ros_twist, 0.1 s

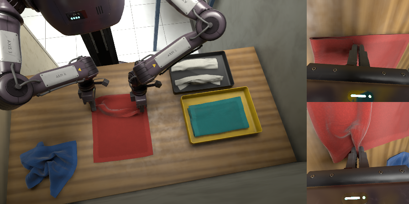R 327 -114 32, 48 -8 -87, 86 -15 49, 5. L 404 105 31, 39 -6 -92, 91 -15 39, 4. Base. Camera 701 29 1012, -30 14 -94, 32 95 3

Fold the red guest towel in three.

right_twist: {linear: {x: 0.000, y: 0.000, z: 0.000}, angular: {x: 0.00, y: 0.00, z: 0.00}}
right_gripper: {position: 0.000}
left_twist: {linear: {x: 0.005, y: 0.000, z: -0.007}, angular: {x: 0.00, y: 0.00, z: 0.00}}
left_gripper: {position: 0.000}
cmd_vel: {linear: {x: 0.000, y: 0.000}, angular: {z: 0.00}}
